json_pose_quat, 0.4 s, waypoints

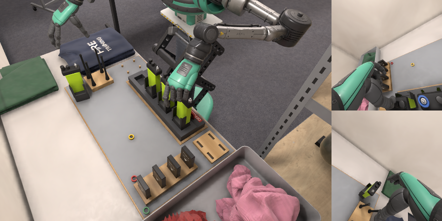R 572 21 286, 0 0 -100, 100 0 0, 96, tips 15 -12 123, 21 106 124, 4 106 125, -13 107 122, -28 104 102. L 392 437 229, 3 -1 -100, -95 -30 -3, 45, tips 14 -6 122, 15 -88 122, 7 -44 74, -10 -40 66, -22 -40 58. Base. Camera 698 825 786, -35 -51 -79, -82 57 0
{"right": {"position": [0.572, 0.021, 0.286], "rotation": [0.000, 0.707, 0.707, 0.000], "gripper": 0.096, "thumb": [0.015, -0.012, 0.123], "index": [0.021, 0.106, 0.124], "middle": [0.004, 0.106, 0.125], "ring": [-0.013, 0.107, 0.122], "little": [-0.028, 0.104, 0.102]}, "left": {"position": [0.392, 0.437, 0.229], "rotation": [0.004, -0.806, 0.591, -0.016], "gripper": 0.045, "thumb": [0.014, -0.006, 0.122], "index": [0.015, -0.088, 0.122], "middle": [0.007, -0.044, 0.074], "ring": [-0.010, -0.040, 0.066], "little": [-0.022, -0.040, 0.058]}, "base": [0.000, 0.000, 0.000]}

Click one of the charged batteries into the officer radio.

{"left": {"position": [0.428, 0.528, 0.184], "rotation": [0.000, -0.962, 0.272, -0.007], "gripper": 0.046, "thumb": [0.015, -0.006, 0.121], "ring": [-0.010, -0.040, 0.065], "little": [-0.021, -0.039, 0.059]}}
